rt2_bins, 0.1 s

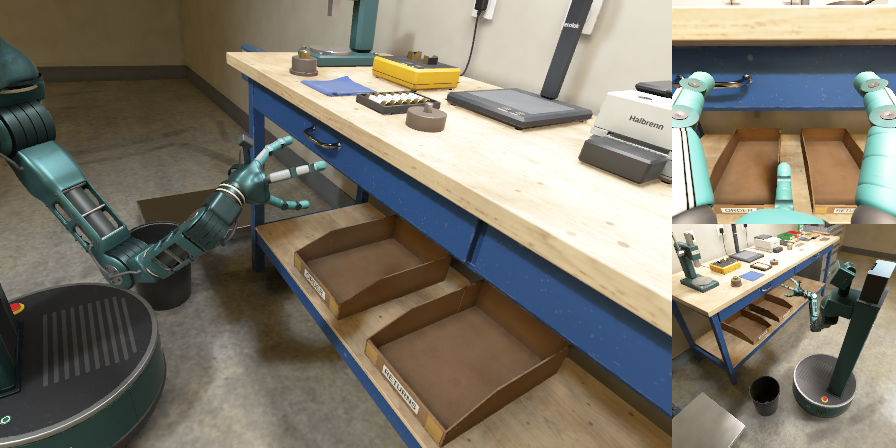R 577 -282 782, 100 0 9, 5 -86 -50, 148, tips 0 -84 152, 73 42 152, -73 42 152. Camera 194 -991 1138, 48 71 -51, 85 -52 9

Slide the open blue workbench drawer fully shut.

1 128 128 128 128 128 128 0 128 128 128 128 128 128 128 128 128
